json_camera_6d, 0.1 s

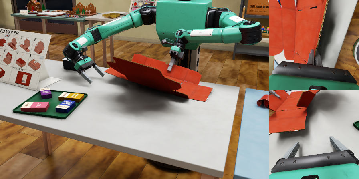R -214 -67 1527, 69 72 -7, -45 35 -82, 110. L 196 -113 1540, -38 91 -16, 28 27 92, 3. Base. Camera 567, 0 -92 -39
{"right": {"position": [-0.214, -0.067, 1.527], "rotation": [0.573, -0.595, -0.563, -0.447, 0.349, -0.824], "gripper": 0.110}, "left": {"position": [0.196, -0.113, 1.540], "rotation": [-0.884, -0.306, 0.355, 0.275, 0.275, 0.921], "gripper": 0.003}, "base": [0.000, 0.000, 0.000]}

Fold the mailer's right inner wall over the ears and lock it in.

{"right": {"position": [-0.207, -0.067, 1.524], "rotation": [0.574, -0.594, -0.564, -0.447, 0.349, -0.823], "gripper": 0.110}, "left": {"position": [0.196, -0.113, 1.540], "rotation": [-0.882, -0.312, 0.353, 0.272, 0.274, 0.922], "gripper": 0.000}, "base": [0.000, 0.000, 0.000]}
